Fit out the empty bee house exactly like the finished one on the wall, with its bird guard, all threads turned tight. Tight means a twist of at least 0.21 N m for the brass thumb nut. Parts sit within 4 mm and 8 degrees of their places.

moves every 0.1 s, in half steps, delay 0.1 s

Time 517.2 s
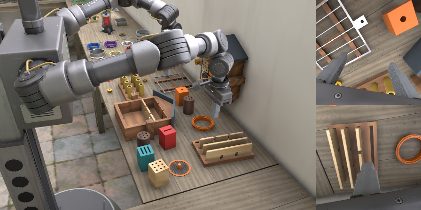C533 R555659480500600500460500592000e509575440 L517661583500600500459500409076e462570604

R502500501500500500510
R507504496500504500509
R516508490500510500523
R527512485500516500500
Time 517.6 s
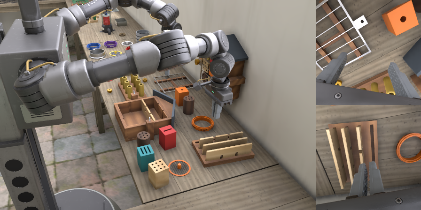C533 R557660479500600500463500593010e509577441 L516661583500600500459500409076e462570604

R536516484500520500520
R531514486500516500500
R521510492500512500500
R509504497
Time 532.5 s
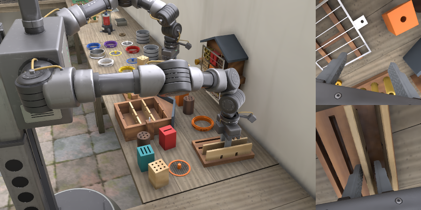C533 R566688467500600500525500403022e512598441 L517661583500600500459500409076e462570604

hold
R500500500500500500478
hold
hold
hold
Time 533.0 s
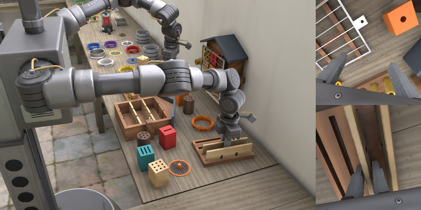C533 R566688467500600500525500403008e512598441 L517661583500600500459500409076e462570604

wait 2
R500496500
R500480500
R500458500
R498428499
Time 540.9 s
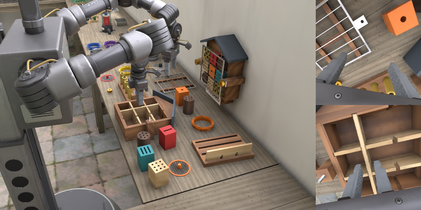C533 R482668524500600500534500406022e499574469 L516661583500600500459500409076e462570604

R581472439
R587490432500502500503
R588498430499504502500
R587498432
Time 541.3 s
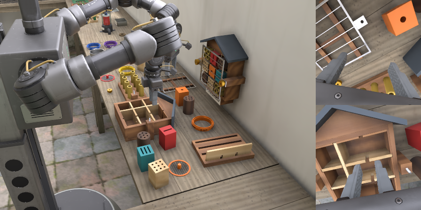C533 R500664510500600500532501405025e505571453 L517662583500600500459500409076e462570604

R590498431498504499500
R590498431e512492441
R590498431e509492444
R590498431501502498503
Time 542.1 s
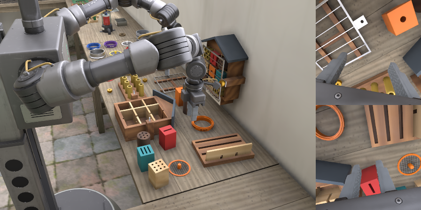C533 R536663483500600500529500404028e509571432 L517661583500600500459500409076e462570604

R589498433
R587498434499502498500
R587498434499502498500
R582498437
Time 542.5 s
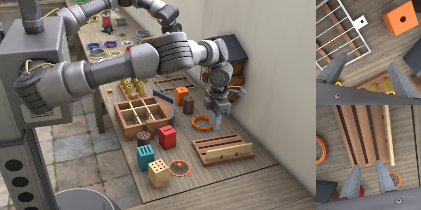C533 R558663466500600500526500404028e510574430 L517661583500600500459500409076e462570604

R565498451500502500500
R546498466
R522500484498502499500
R506500495
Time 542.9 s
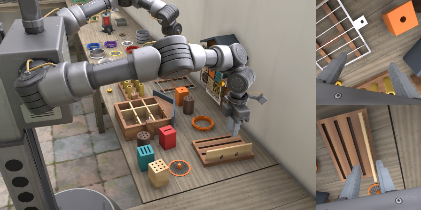C533 R568662458499600500525500403028e510579435 L517662583500600500459500409076e462570604

hold
hold
R500516500
R500536500501500498494
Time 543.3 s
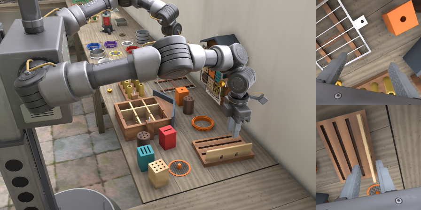C533 R568663458500600500525500403028e511579435 L517661583500600500459500409076e462570604

R500562500e509548490
R500580500e509564498
R500582500e507562504
R500570500e505552504
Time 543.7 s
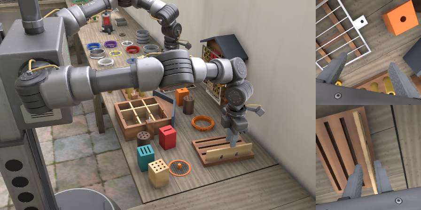C533 R568679458500600500525500403022e512591435 L517662583500600500459500409076e462570604

R499554502e504548507
R498542499e498542506
R500520500e501522504
Re502504501
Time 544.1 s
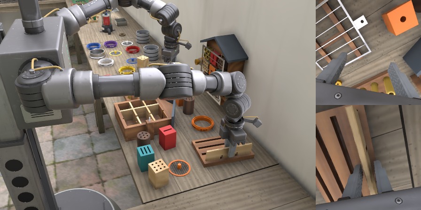C533 R568688458500600500525500403022e512599436 L517661583500600500459500409076e462570604

hold
hold
hold
R500500500
R500500500500500500478
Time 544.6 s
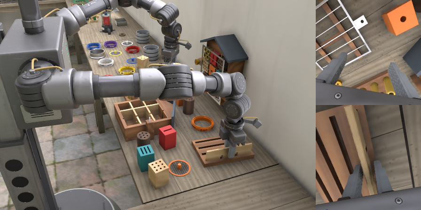C533 R568688458501600500525500403022e513598436 L517661583500600500459500409076e462570604

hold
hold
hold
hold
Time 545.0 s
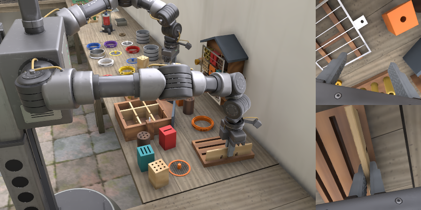C533 R568688458500600500525500403007e512598436 L517661583500600500459500409076e462570604

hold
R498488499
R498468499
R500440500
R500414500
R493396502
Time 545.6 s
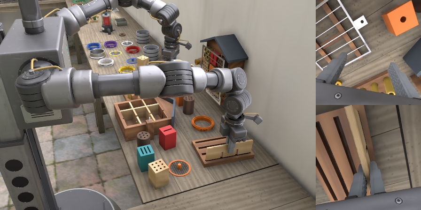C533 R568679458501600500525500403008e512590434 L517662583500600500459500409076e462570604

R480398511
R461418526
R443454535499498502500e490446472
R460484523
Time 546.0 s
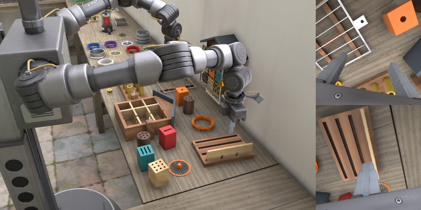C533 R562660462501600500525500403000e510576429 L517661583500600500459500409076e462570604

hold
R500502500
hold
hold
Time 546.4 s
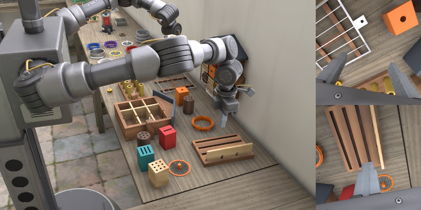C533 R559659464500600500526500403000e510575429 L517661583500600500459500409076e462570604

hold
R516506488500500500516
R536514477500502500530
R544518472
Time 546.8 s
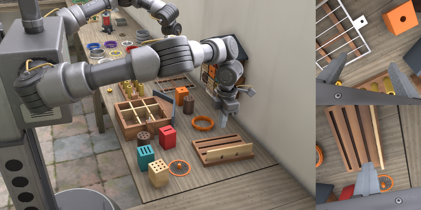C533 R561660462500600500525500403003e511577431 L516661583500600500459500409076e462570604

R539518476
R524510484
hold
hold
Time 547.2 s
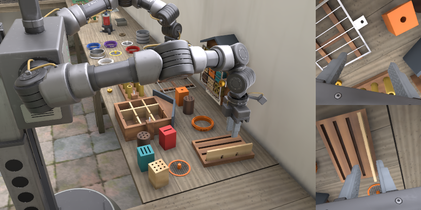C533 R568663458500600500525500403030e511581434 L517662583500600500459500409076e462570604

hold
R502516501
R502536501500500500492
R502562501
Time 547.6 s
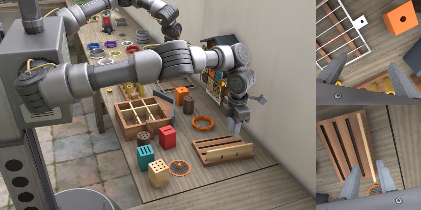C533 R568665458500600500525500403030e511583435 L517661583500600500459500409076e462570604

R502578501
R502578501
R502570501
R500554500
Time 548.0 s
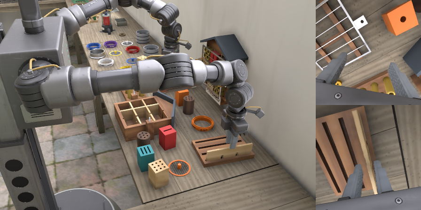C533 R568680458500600500525500403022e512594436 L517661583500600500459500409076e462570604

R500538500
R500520500
R500508500
hold
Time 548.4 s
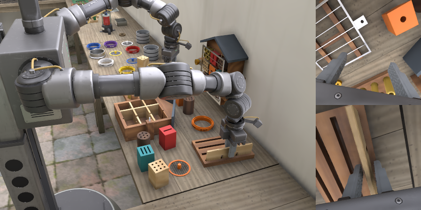C533 R568688459500600500525500403022e512598437 L517661583500600500459500409076e462570604

hold
R500498500500500500478
hold
hold
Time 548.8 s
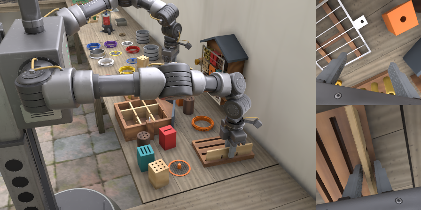C533 R568688459500600500525500403011e512598437 L517661583500600500459500409076e462570604

hold
R500496500
R499478498
R499454498
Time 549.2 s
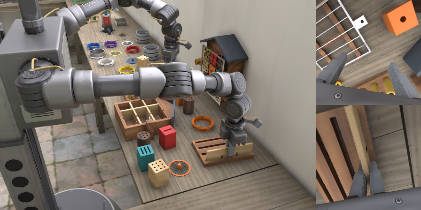C533 R568686458500600500525500403007e512597437 L517662583500600500459500409076e462570604

R500424500
R497400503
R487394509
R470402518
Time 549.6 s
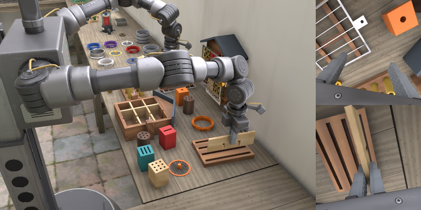C533 R568667459500600500525500403007e511584434 L517661583500600500459500409076e462570604

R444438533502498501500
R420468549502496501500e491452460
R410490556e492464472
R405498559499498502500e493476488
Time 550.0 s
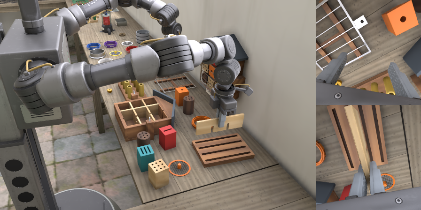C533 R553658468501600500527500404007e509573426 L517661583500600500459500409076e462570604

R404500563499496502500e497488497
R406500562e495482511
R404500561502498501500e492476520
R403500558502498501500e492480527
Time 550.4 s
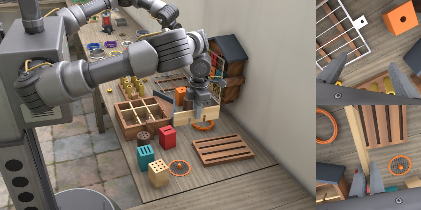C533 R532658481501600500529500404007e508569428 L517662583500600500459500409076e462570604

R405500559499496502500
R406502562499496502500
R407502560
R407500560502498501500
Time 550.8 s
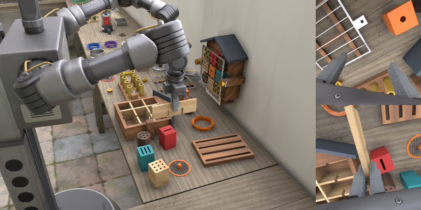C533 R512658494501600500531500405007e507567437 L517661583500600500459500409076e462570604

R405498559500496500500
R405500559499496502500
R412506557
R422516550502498501500
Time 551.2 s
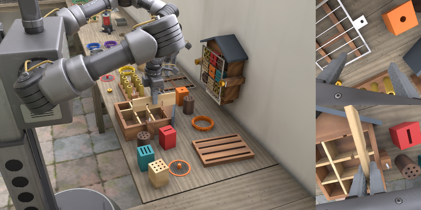C533 R493659507500600500533500405007e504568451 L516661583500600500459500409076e462570604

R447534532
R475548515500498500500
R493550504e503530518
R500542500
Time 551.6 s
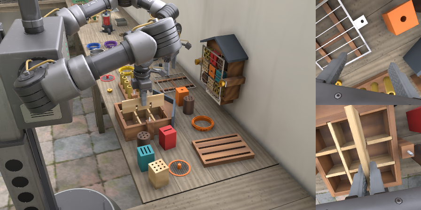C533 R485668511500600500534500406007e504574459 L517661583500600500459500409076e462570604

R502522501
hold
hold
hold
hold
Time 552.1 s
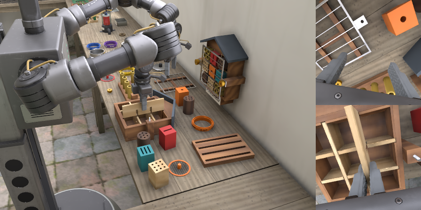C533 R485670511501600500534500406007e504576459 L517661583500600500459500409076e462570604

hold
R498502499
R498506499
R498508499
R500508500
R500508500
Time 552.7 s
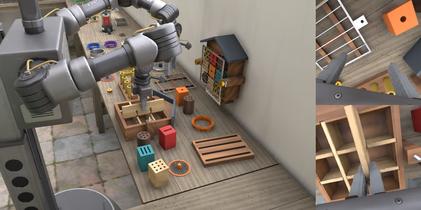C533 R485672511501600500534500406007e504577459 L517661583500600500459500409076e462570604

R500506500
R499504498
hold
R500500500
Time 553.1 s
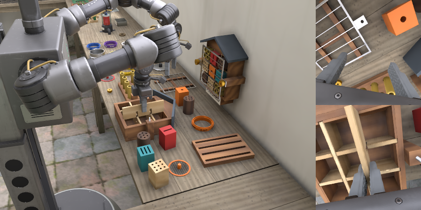C533 R485673511501600500534500406007e504578459 L517661583500600500459500409076e462570604

hold
R500502500
R500514500
R498530499
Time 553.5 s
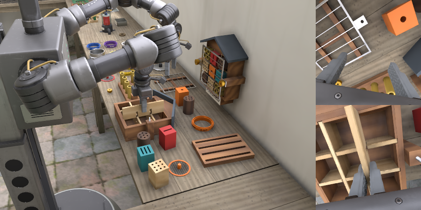C533 R485673511501600500534500406007e504579460 L517661583500600500459500409076e462570604

R498544499
R500554500
R500548500
R500534500
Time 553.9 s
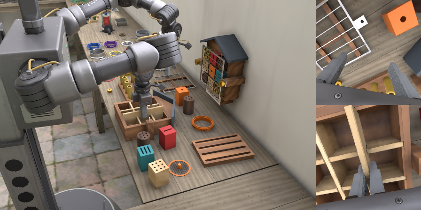C533 R485684511500600500534500406007e505587461 L517661583500600500459500409076e462570604

R500516500
R501504498
hold
hold
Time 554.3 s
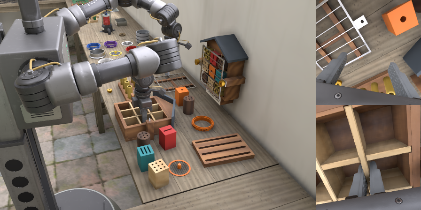C533 R485687511500600500534500406007e505589461 L517661583500600500459500409076e462570604

R500500500500500500515
hold
hold
hold
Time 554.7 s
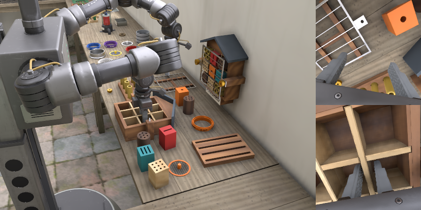C533 R485687511500600500534500406022e505589461 L517661583500600500459500409076e462570604

R500496500
R500480500
R500456500
R500428500
R497408495500502500509e494426479
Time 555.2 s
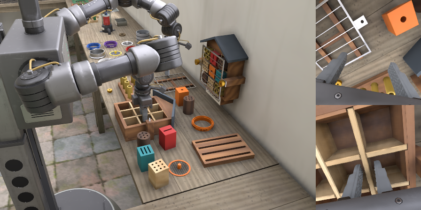C533 R485680511500600500534500406022e505582460 L517662583500600500459500409076e462570604

R499406475500508500500e494424465
R500422452499516502523e502438444
R502454423499526502500
R502484402499532502523
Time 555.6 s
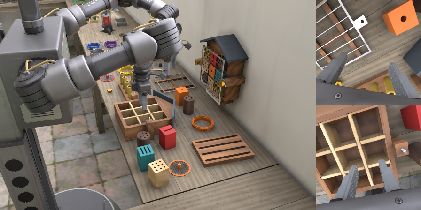C533 R485662504500600501526501403051e505569449 L516661583500600500459500409076e462570604

R503500392499536502500
R501502398500534500511
R501502421498526499500
R499500448498518501500
